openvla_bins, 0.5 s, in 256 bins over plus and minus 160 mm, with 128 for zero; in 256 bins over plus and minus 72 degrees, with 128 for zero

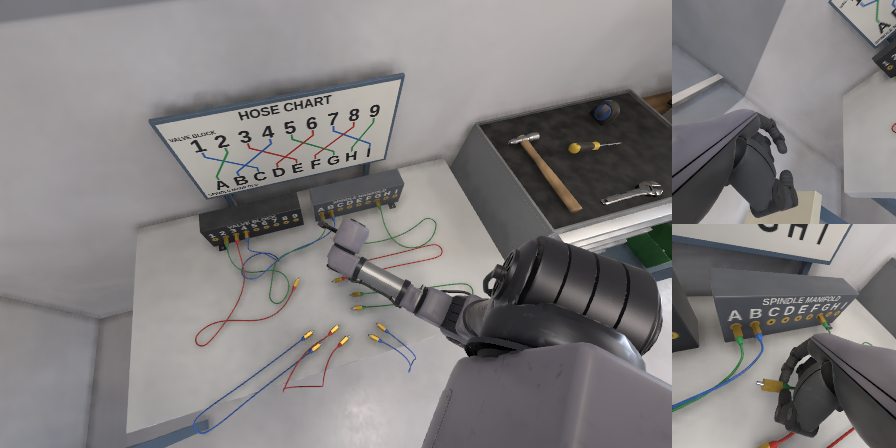R 19 58 914, -30 53 79, 50 -62 61, 0, tips 14 36 108, 22 55 109, 5 45 63, -12 43 56, -28 40 51. L -373 457 436, -49 30 82, 63 77 10, 12, tips 16 -28 108, 23 -66 109, 5 -43 74, -11 -40 66, -27 -38 59. Base. Head -58 62. Camera 896, 0 -47 -88

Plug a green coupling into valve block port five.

92 143 120 111 145 179 1 128 129 127 128 127 127 128 128 128 128 128 128 128 128 128 128 128 128 128 128 128 31 128 128 128 128 128 128 128 128 128 128 128 128 128 128 128 128 128 128 128 128
